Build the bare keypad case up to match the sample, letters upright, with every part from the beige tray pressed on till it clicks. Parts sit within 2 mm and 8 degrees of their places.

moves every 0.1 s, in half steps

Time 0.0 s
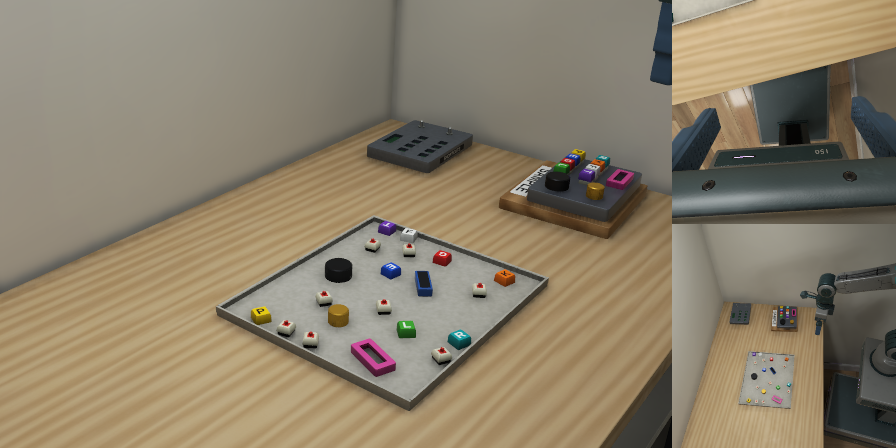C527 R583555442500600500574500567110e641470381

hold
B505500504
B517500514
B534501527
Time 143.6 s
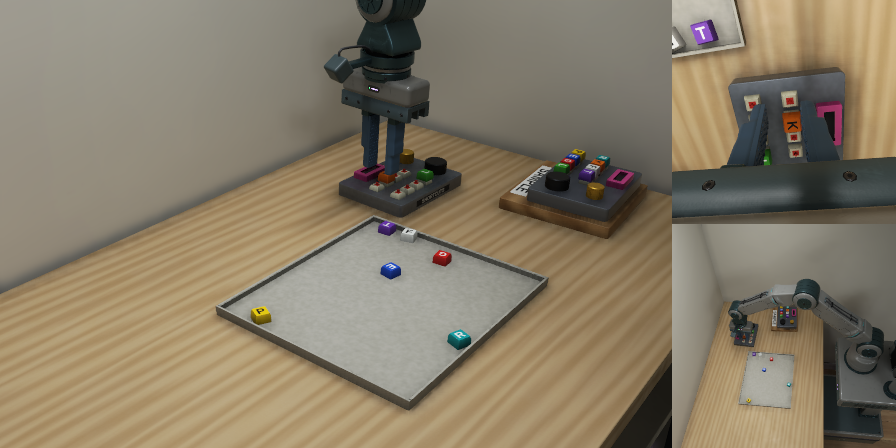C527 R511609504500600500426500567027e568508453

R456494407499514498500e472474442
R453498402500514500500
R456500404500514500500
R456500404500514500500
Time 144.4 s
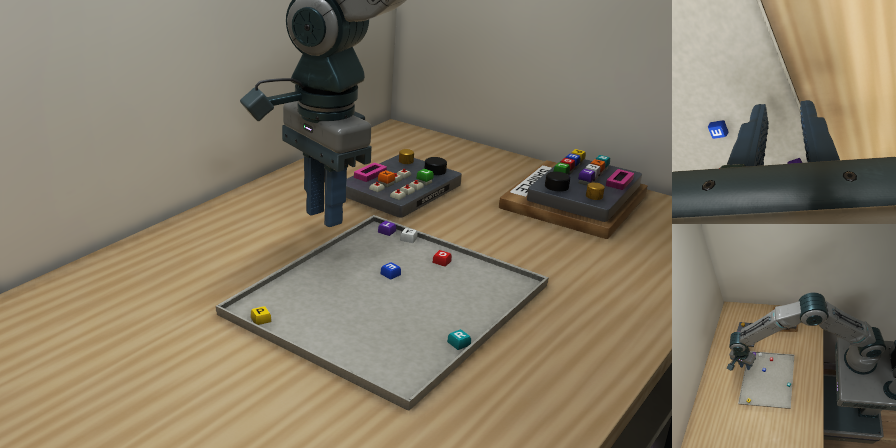C527 R493608464500600500442500581027e558501430

R456500404499514498500
R456500404500516500500
R456500407500514500500
R458500410500514500500
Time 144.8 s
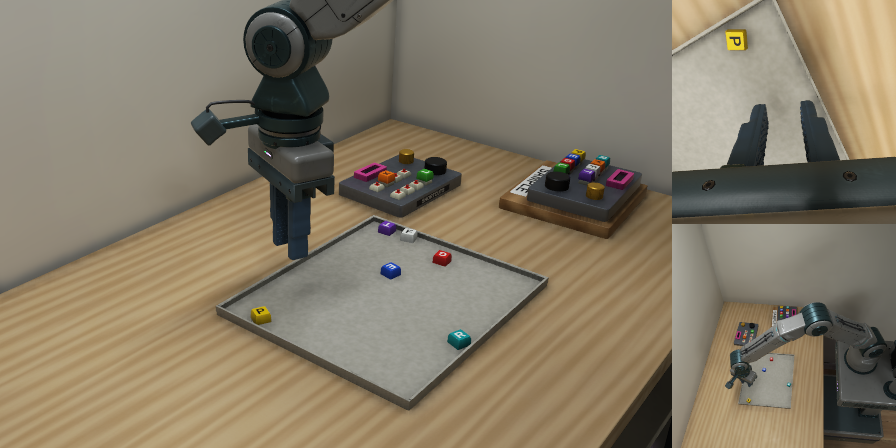C527 R484608444500600500451500587027e553501420

R463504421500512500500
R471508433498510501500
R480516455498508501500
R489520476
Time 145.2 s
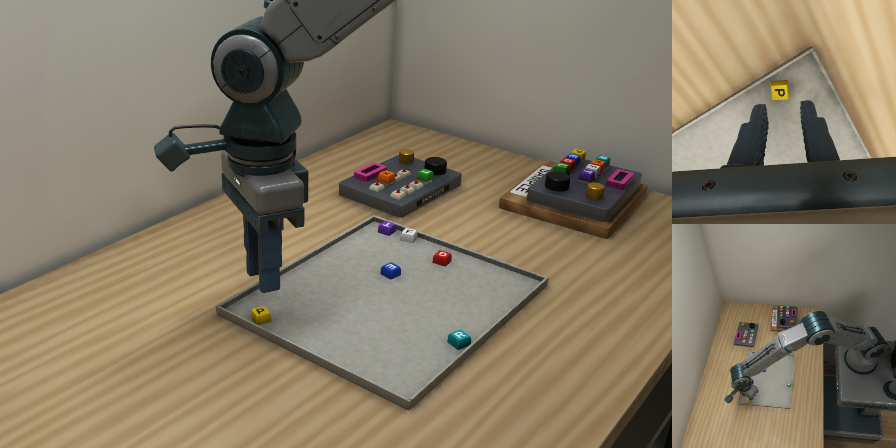C527 R479611432500600500457500590027e549503413

R495516492500502500500
R499506498
hold
hold
hold
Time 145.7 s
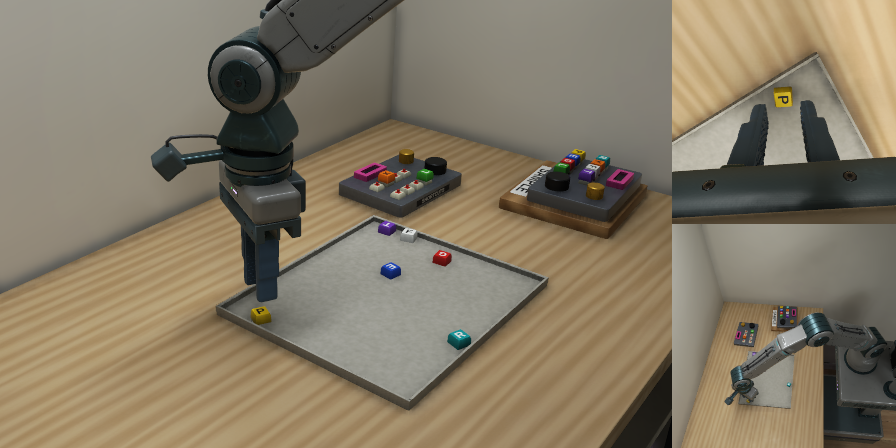C527 R478612431500600500458500591027e548504413

R504516502
R507532503e491512497
R507538503
R504532499
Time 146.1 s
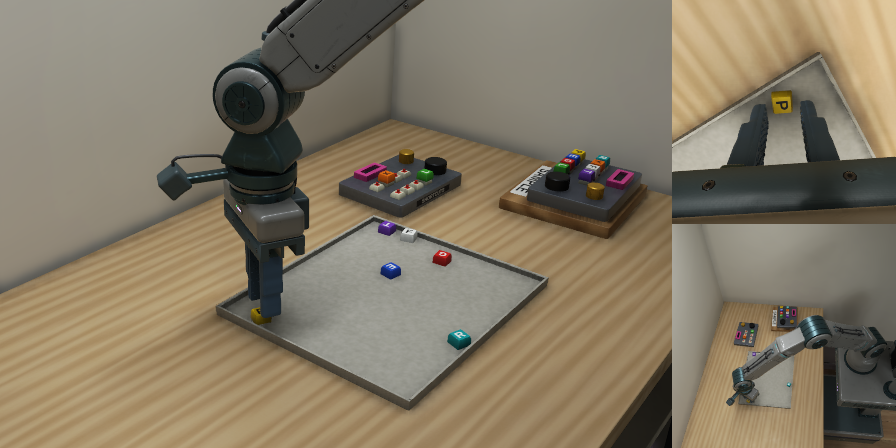C527 R479618432500600500458500591027e547506412

R503524501
R502514499
R500506500
hold
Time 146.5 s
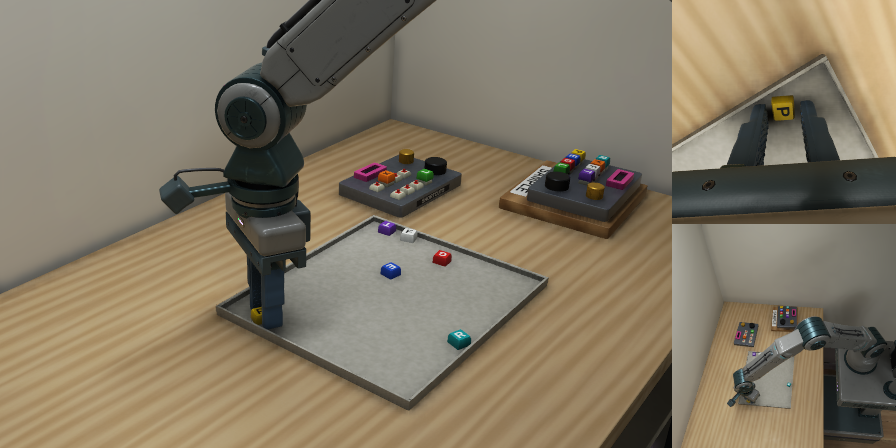C527 R479621431500600500458500591027e545508413

R500500500500500500494
hold
hold
R500500500500500500494
